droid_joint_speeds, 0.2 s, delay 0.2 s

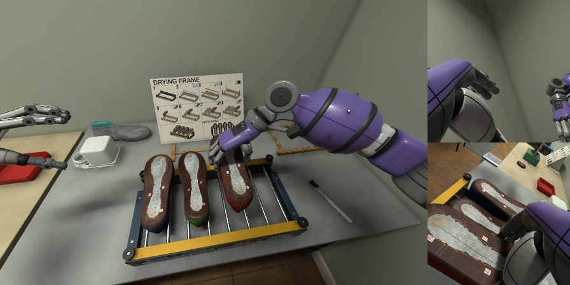R joints 90 34 -71 98 103 -74 -46, 423 -15 186, -8 0 -100, -25 97 2, 73, tips 14 2 125, 21 89 126, 4 91 125, -12 95 122. L joints 11 33 52 109 131 -84 -42, 334 341 332, 38 -80 -47, -44 29 -85, 93, tips 15 7 125, 21 -100 125, 4 -101 126, -13 -101 121. Torso joints 468. Base. Head 6 46. Camera 149 8 558, 69 7 -72, 10 -100 0

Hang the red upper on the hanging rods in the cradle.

[0.00, -0.01, 0.00, -0.01, 0.00, 0.00, 0.00, 0.39, 0.000, 0.000, 0.000, 0.000, 0.000, 0.000, 0.000, 0.000, 0.000, 0.000, 0.000, 0.000, 0.00, 0.00, 0.00, 0.00, 0.00, 0.00, 0.00, 0.04, 0.000, 0.000, 0.000, 0.000, 0.000, 0.000, 0.000, 0.000, 0.000, 0.000, 0.000, 0.000, 0.000, 0.000, 0.000, 0.00, 0.00, 0.00]
